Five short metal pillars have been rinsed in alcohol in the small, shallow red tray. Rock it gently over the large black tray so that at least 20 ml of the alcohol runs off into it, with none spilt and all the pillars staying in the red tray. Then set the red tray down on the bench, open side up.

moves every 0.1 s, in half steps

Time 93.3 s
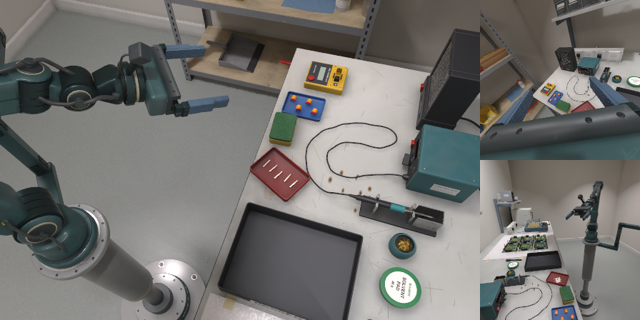C559 R482620367587533538537510407110

hold
R502504501500502500500
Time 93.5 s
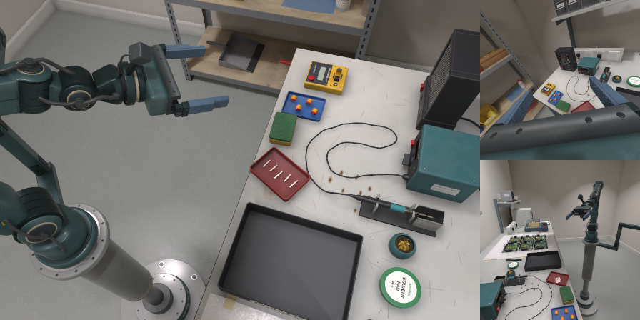C559 R482620367587533538536510407110

R505510504499504502500
R508524509501510504500
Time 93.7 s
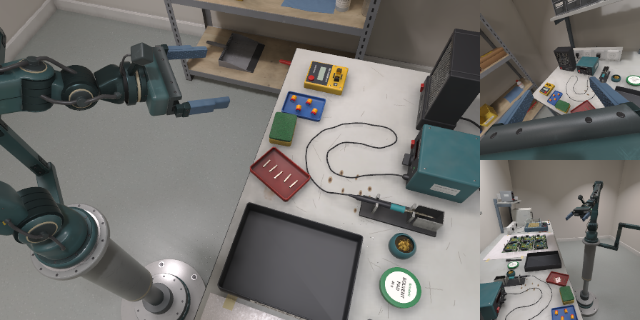C559 R483622367587534536534510407110

R513536512500516506500
R518550518500520508500
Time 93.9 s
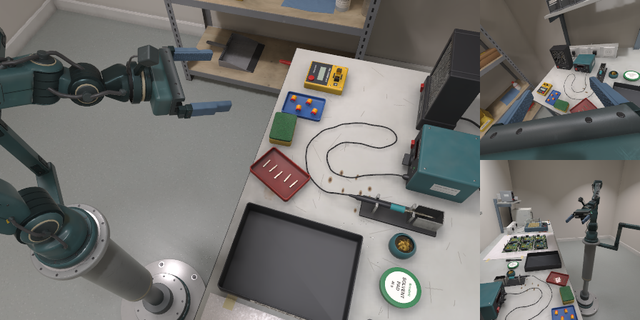C559 R484626369588536530528511405110

R524562519499526510500
R525574522499532510500
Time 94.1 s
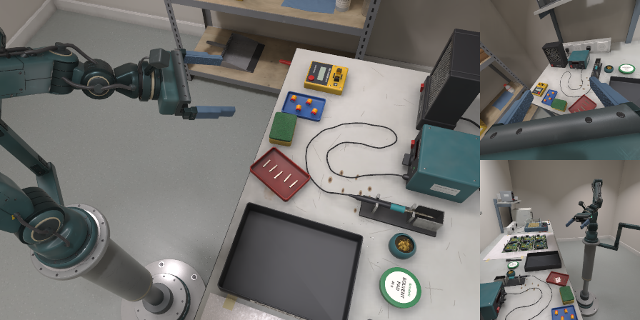C559 R487633371589540521518511402110

R524580524499534510500
R527580522501534513500
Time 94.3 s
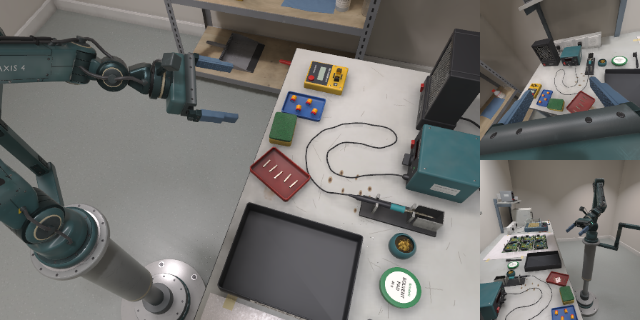C559 R489642374590543509505511401110

R525580520501534513500
R526582518501534513500
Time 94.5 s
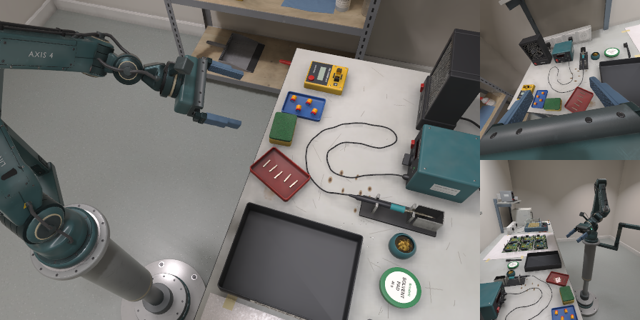C559 R492651376588547498492512401110

R526582518501534513500
R525584515501534513500
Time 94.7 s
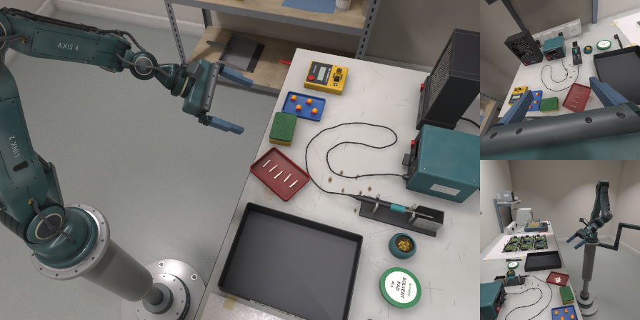C559 R495659377585551487479511403110

R523584515499532512500
R524582511499532512500
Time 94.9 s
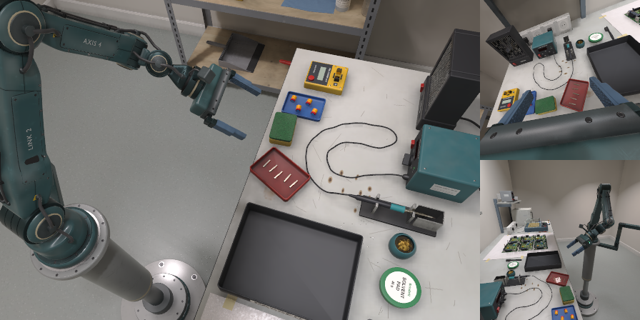C559 R497668379580555477467509406110

R524584509500534515500
R526584505501534513500
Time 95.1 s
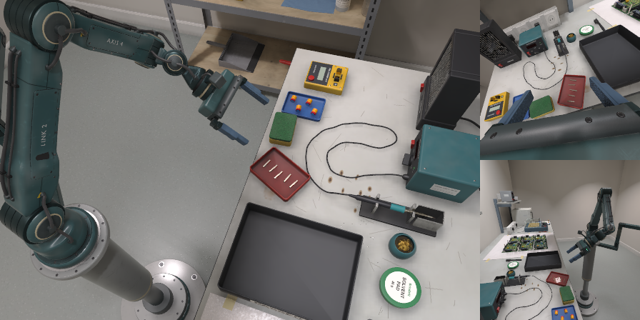C559 R500678380574559467455507411110

R524584503501532513500
R523584498501532513500
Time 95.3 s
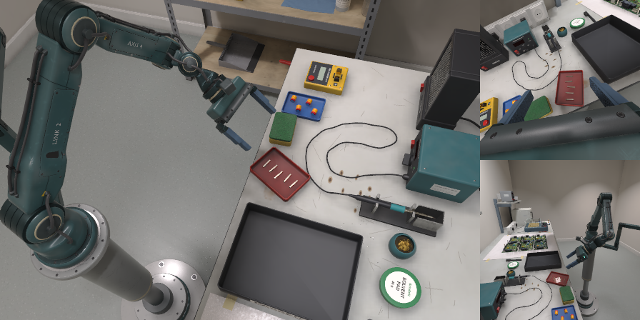C559 R503686380567562459444505417110

R521582493501532513500
R518572489499528510500
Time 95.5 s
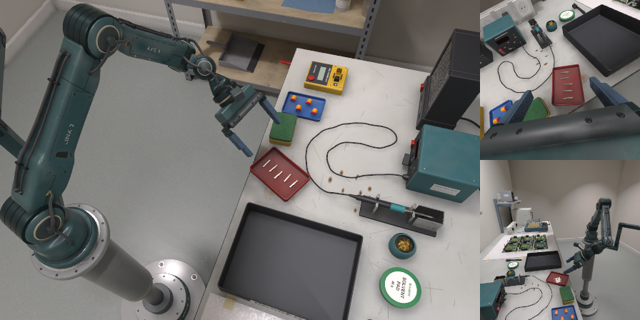C559 R505695379558565451434502425110

R516556488500522508500
R512540489500514506500
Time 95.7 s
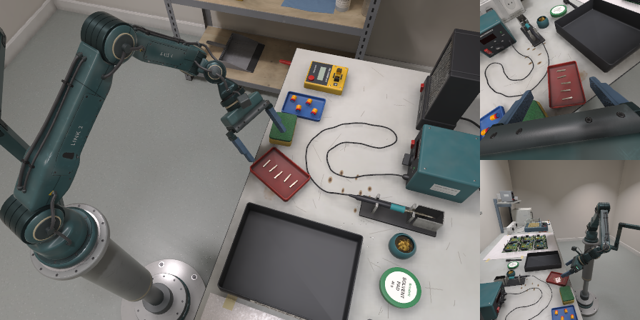C559 R506701378553566447429500430110

R509526492
R505514497
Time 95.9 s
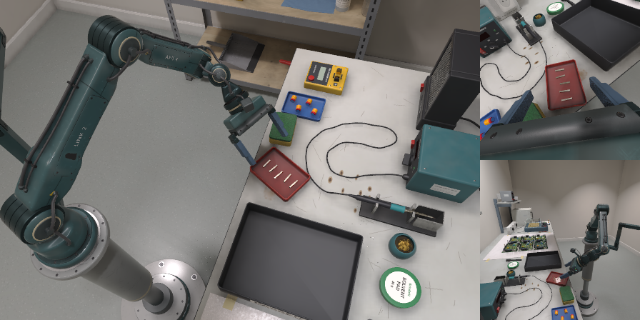C559 R507702377552567446428500431110

R502506499
hold
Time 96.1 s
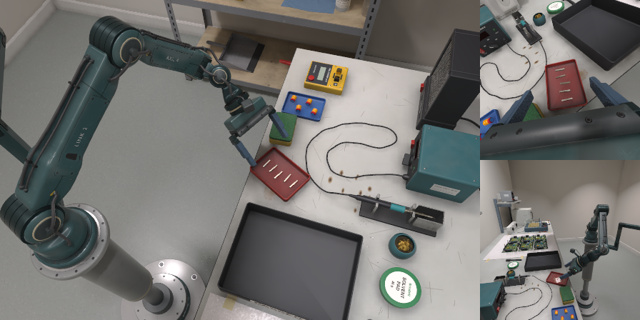C559 R507703377552567446428500430110

hold
R500500500
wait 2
R501504496
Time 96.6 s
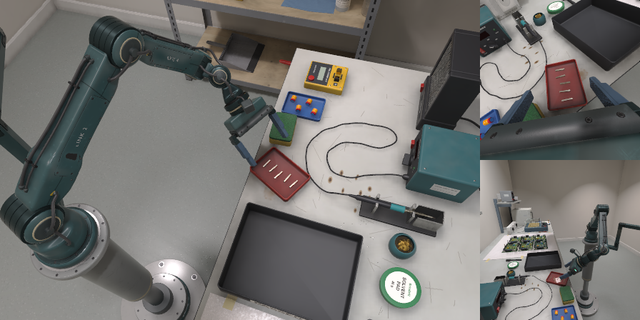C559 R507703377552567446428500430110

R504510493
R509522484500502500500
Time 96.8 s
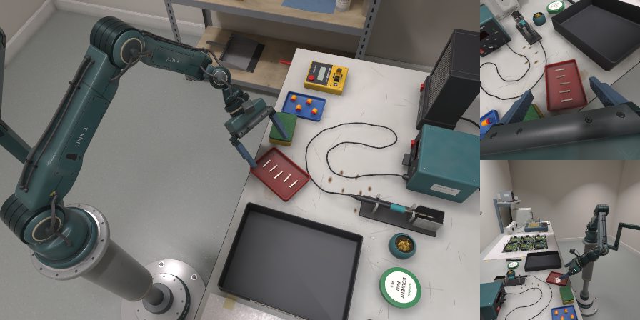C559 R508704376552567447428500430110

R514530479
R517538478500502500500
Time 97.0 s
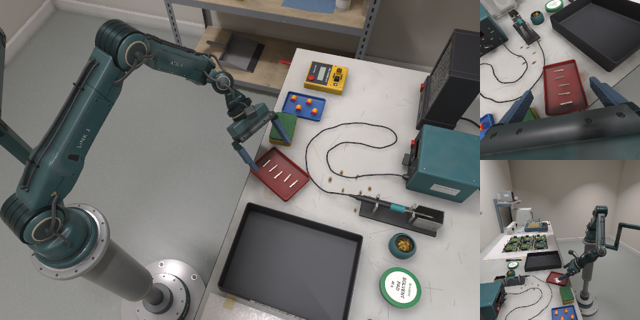C559 R509707374551567446428500431110

R519542478
R516538480
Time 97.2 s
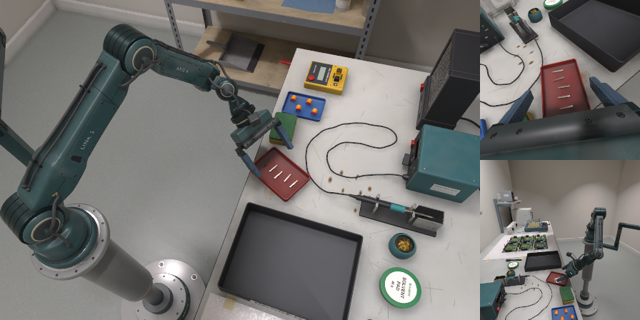C559 R511712372551567446427500431110

R515532485
R512528489
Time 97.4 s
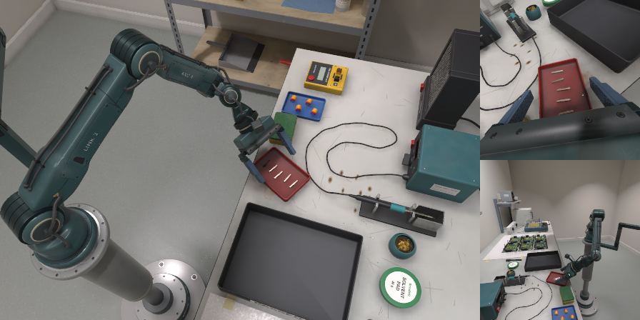C559 R512715370551567446427500431110

R509526490
R507520492
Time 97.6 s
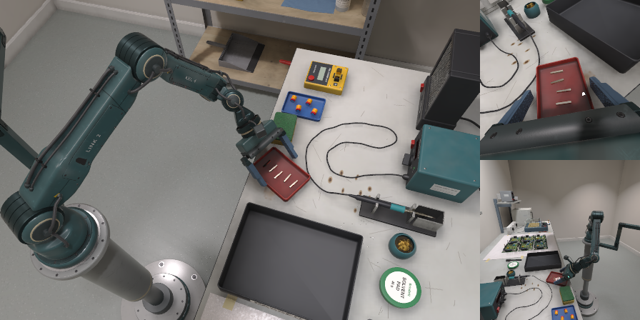C559 R514718369551567446427500431110

R504514495
R503506497
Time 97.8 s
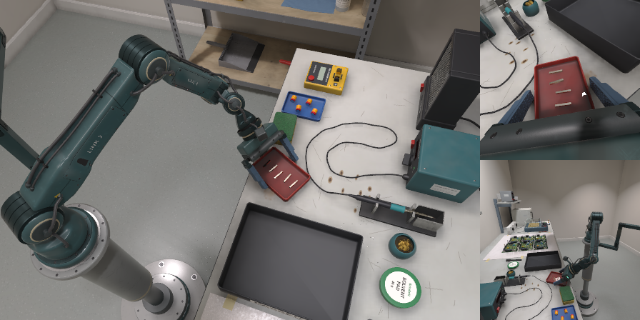C559 R514720368551567446427500431110

hold
R500500500
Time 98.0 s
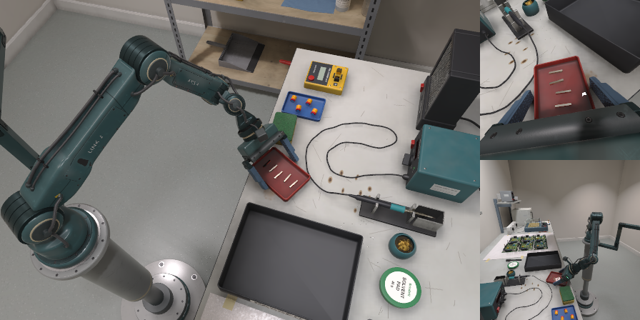C559 R514720368551567446427500431110

hold
R500500500500500500496
hold
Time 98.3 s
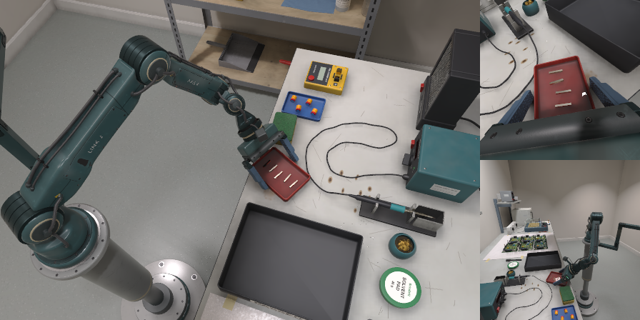C559 R514720368551567446427500431108

hold
R500500500500500500496
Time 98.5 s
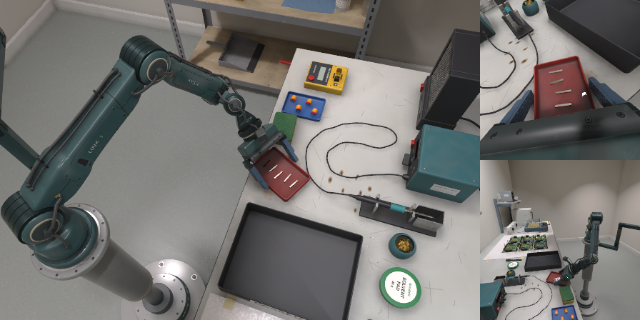C559 R514720368551567446427500431102

hold
R500500500500500500496
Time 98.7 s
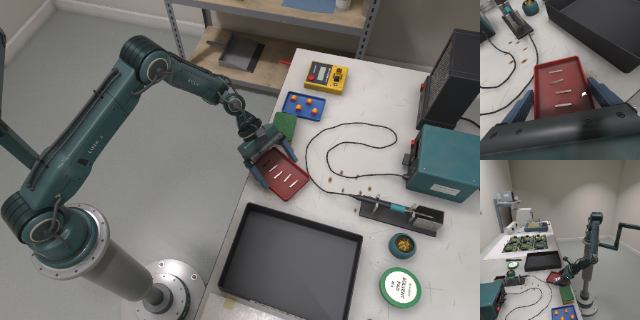C559 R514720368551567446427500431099

hold
R500500500500500500496
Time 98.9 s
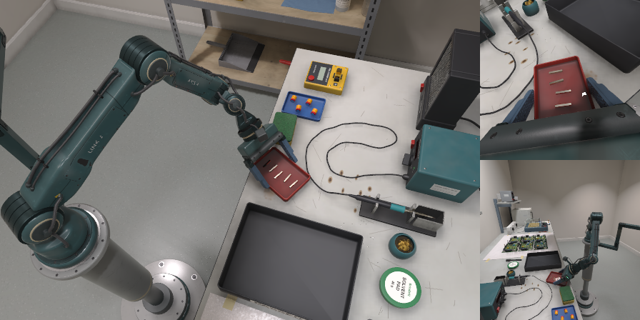C559 R514720368551567446427500431099

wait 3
R500498500
R500494500
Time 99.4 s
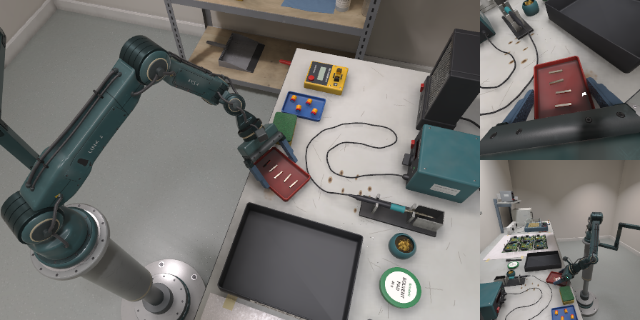C559 R514720368551567446427500431099

R500484500
R499476498
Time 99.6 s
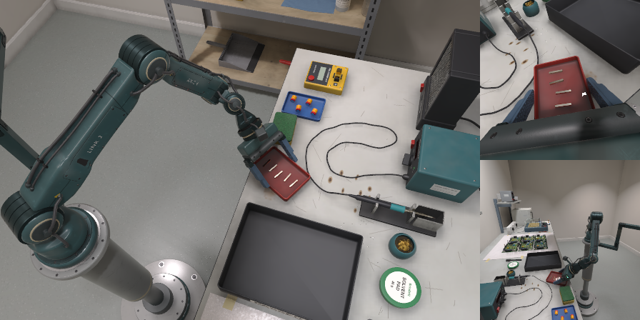C559 R514719368551567446427500431099

R498466491
R498458485
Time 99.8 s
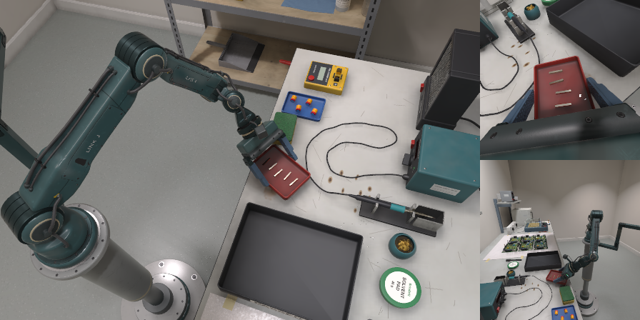C559 R514715367551567446427500431099

R499452475
R497454466
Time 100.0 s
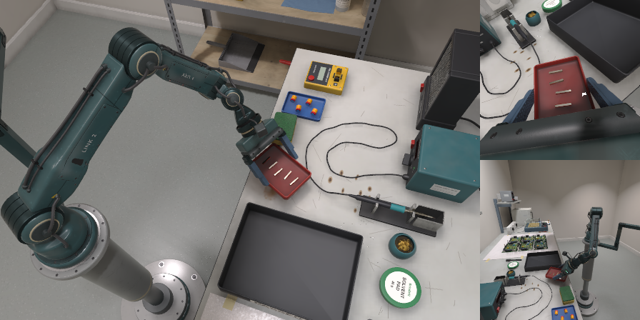C559 R514710365551567446427500431099

R494464455
R493470446
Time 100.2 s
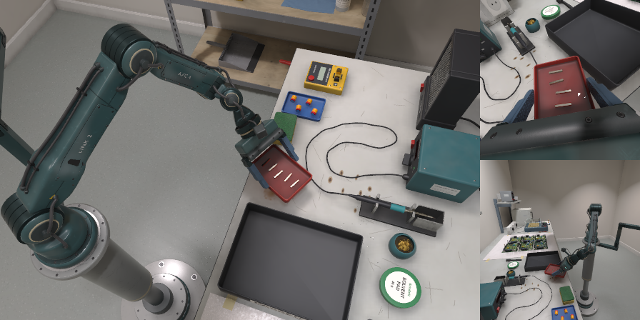C559 R514706360551567446428500431099

R493482438
R493490431
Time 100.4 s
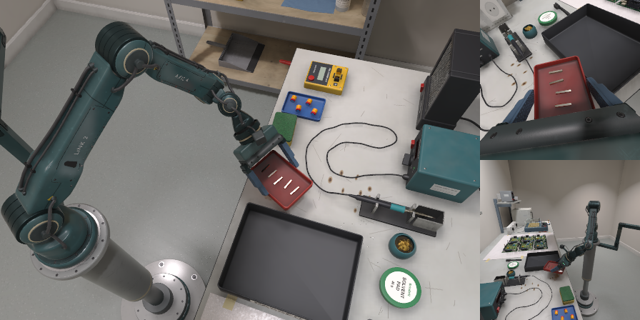C559 R513704354551567446427500431099

R491496423
R490498418
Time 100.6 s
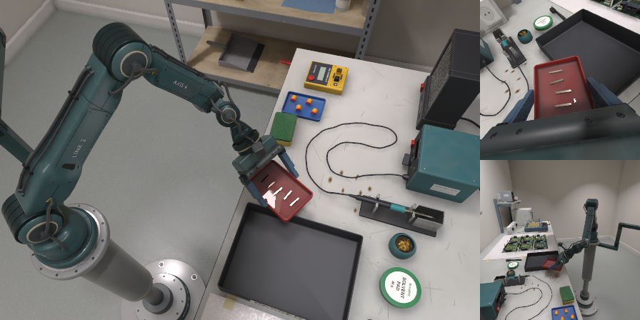C559 R512704345551567446427500431099

R490500418
R492500419
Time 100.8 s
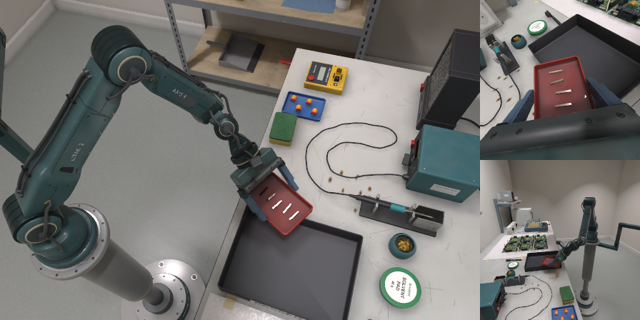C559 R511704337551567446427500431099

R491500423
R492498427
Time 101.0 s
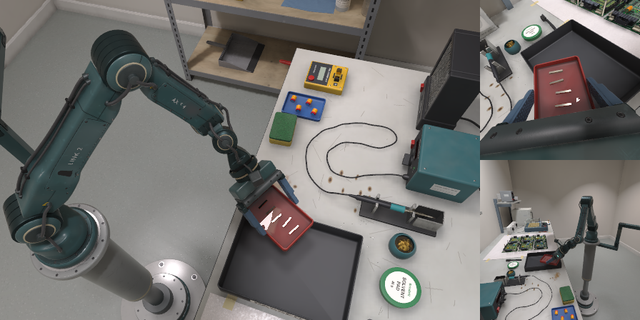C559 R510704328551567446427500431099

R492498433
R494500442
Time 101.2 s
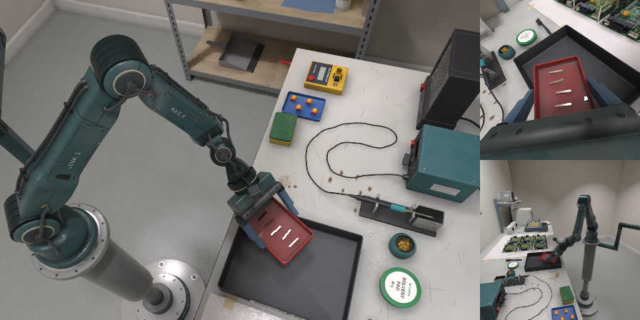C559 R510704321551567446427500431099

R495500453
R495500461
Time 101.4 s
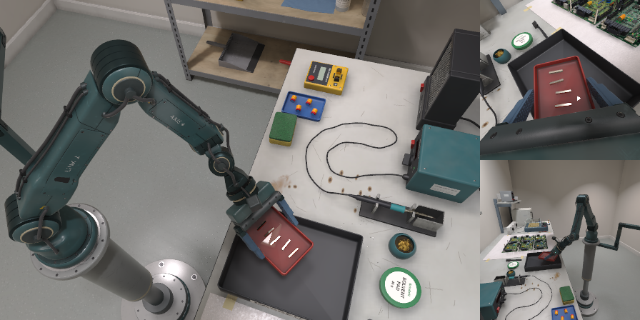C559 R509704316551567446427500431099

R496498472
R497500480
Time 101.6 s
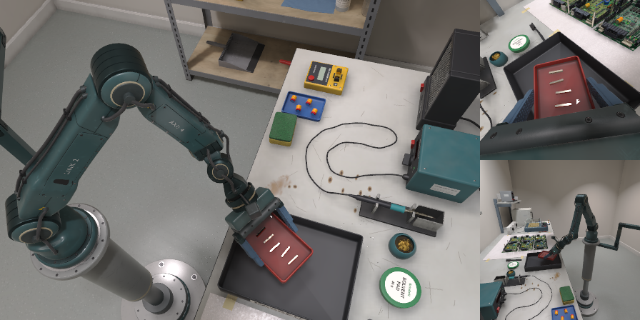C559 R509704312551567446427500431099

R501500490
R500500494
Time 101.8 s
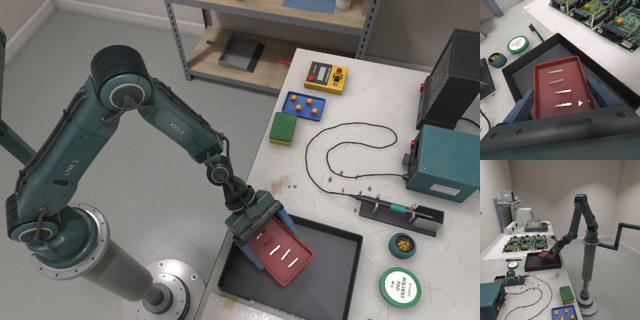C559 R509704311551567446427500431099

hold
hold
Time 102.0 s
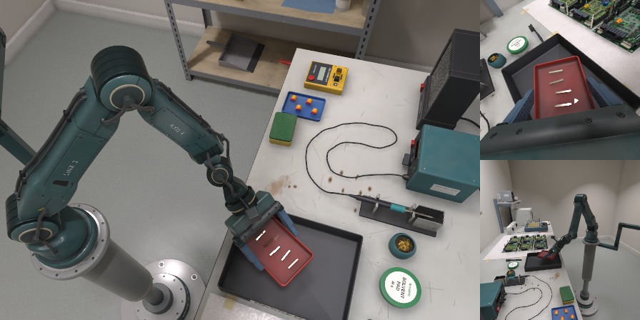C559 R509704311551567446427500431099

hold
hold
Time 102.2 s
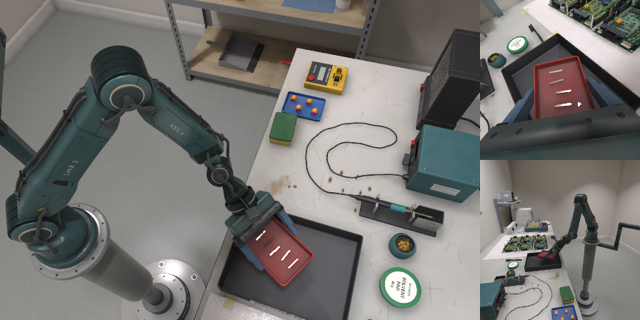C559 R509704311551567446427500431099

R499502502
R500506500
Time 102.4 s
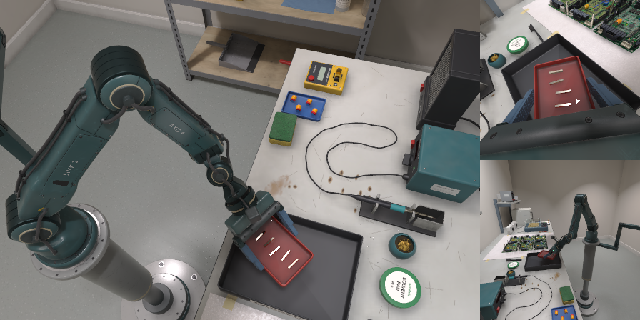C559 R509704311551567446427500431099

R500510500499500502500
R500516500501500504500
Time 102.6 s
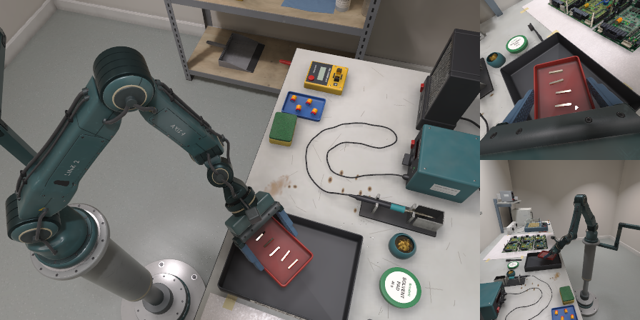C559 R509705311551567446427499431099

R502520501
R502524501501500504500
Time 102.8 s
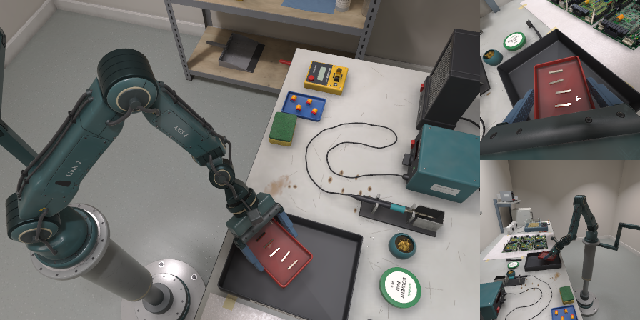C559 R509707311550568446427499431099

R500526500501500504500
R500526500501500504500
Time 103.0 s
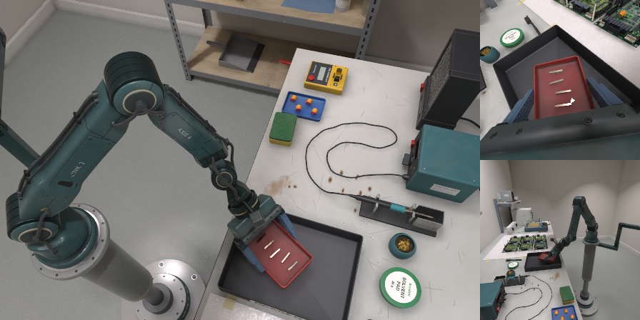C559 R509710311548569446427497431099

R500524500501500504500
R500522500502500507500
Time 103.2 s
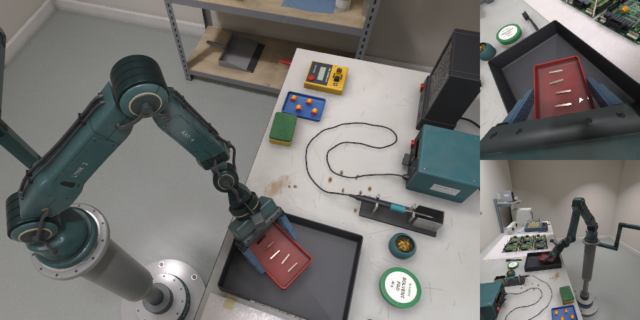C559 R509713311547570446428496431099

R502516499502500507500
R502508499502500507500
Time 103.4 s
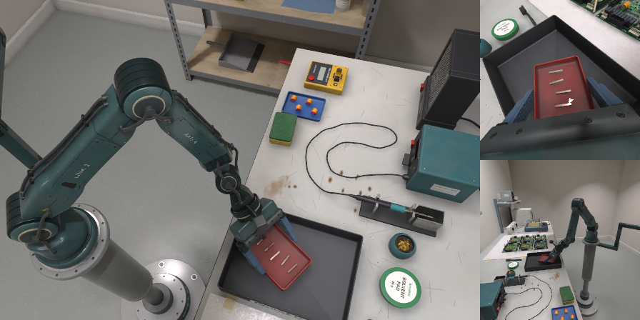C559 R509715311545572447428495431099

R502504501502500507500
R502500501502500507500
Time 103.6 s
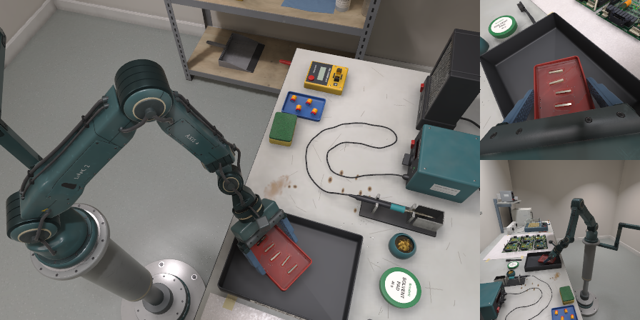C559 R509715311544573448428494431099

R500496500500500506500
R500494500500500506500
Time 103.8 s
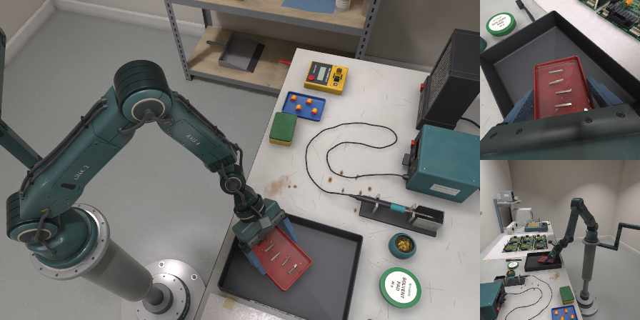C559 R510715311542574448428493431099

R502494501502500509500
R502494499502500507500
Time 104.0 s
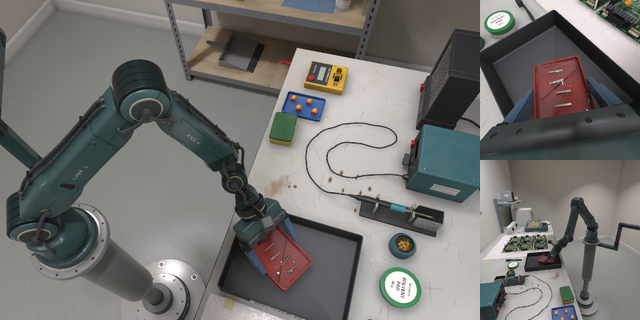C559 R510714311539576448428490431099

R502494499502500507500
R502494501502500507500
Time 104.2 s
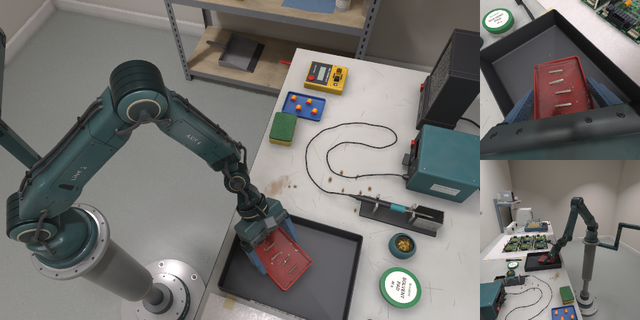C559 R510714311537577449428489431099

R502494501502500507500
R502496501500500506500
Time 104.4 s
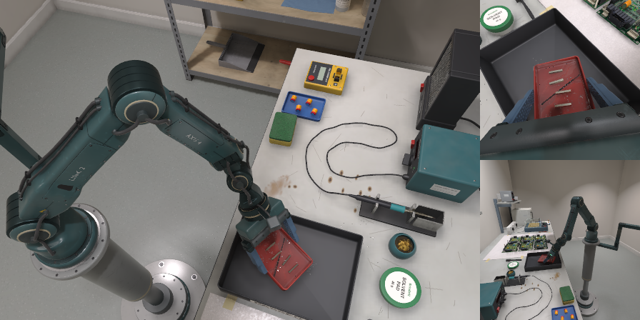C559 R510713311535579449429488431099

R502496499500500506500
R501496498501500504500
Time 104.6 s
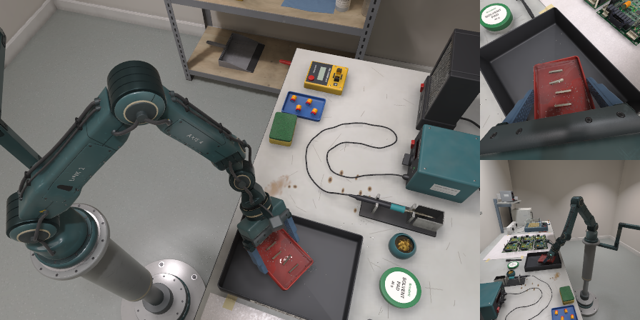C559 R510713311533580449429486431099

R500496500501500504500
R502496501501500504500
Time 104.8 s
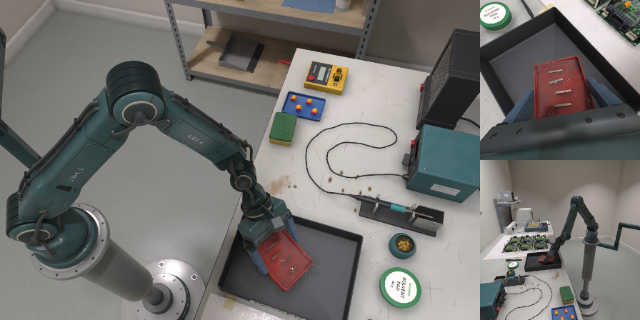C559 R510713311532580450429485431099

hold
R500498500501500502500
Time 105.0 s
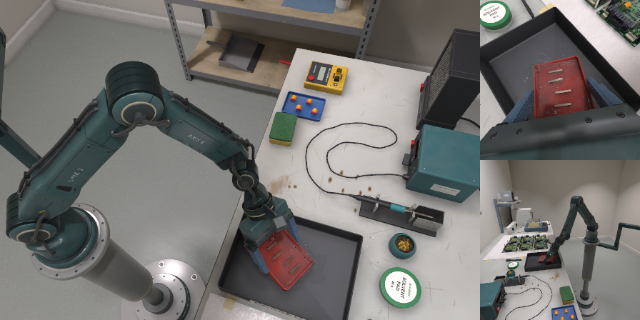C559 R511712311531581450430484431099

R500498500
R500498500499500502500
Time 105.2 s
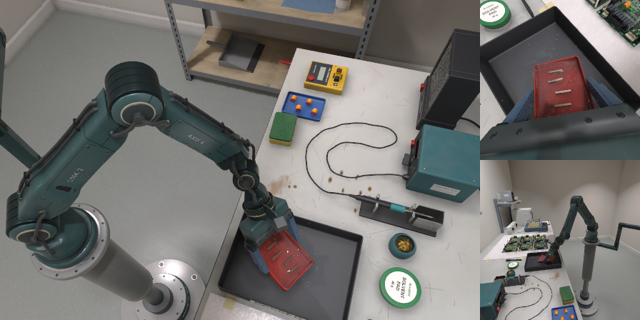C559 R510712311531581450430484431099

hold
hold
